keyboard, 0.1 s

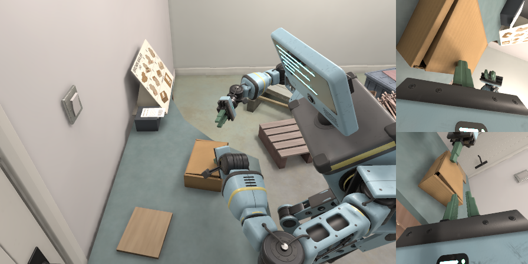R 76 741 984, -44 16 -88, -34 -94 -1, 18. L 57 769 773, -22 65 73, -20 -76 61, 0. Base. Camera 864, -1 63 78, 100 2 0

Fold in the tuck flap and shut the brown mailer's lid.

L> d2 f5
